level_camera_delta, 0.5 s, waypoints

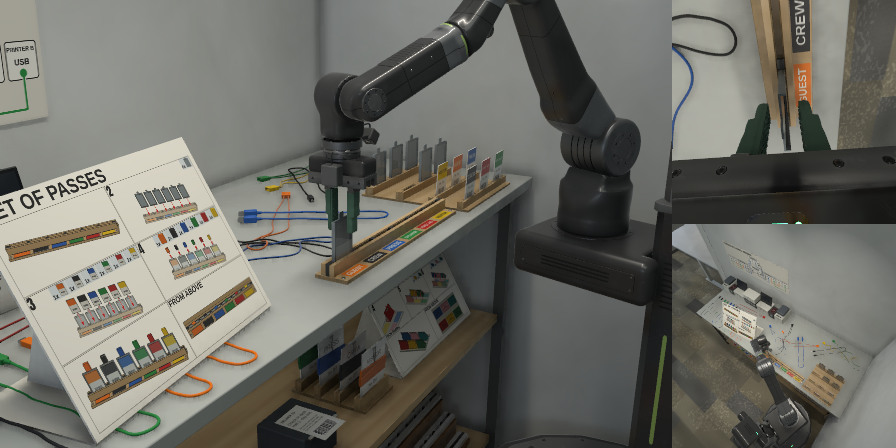R 10 424 1320, 0 100 -2, 86 -2 -52, 28. Base. Camera 1413, 0 31 95, 100 0 0

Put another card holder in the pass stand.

R513452539500496501500
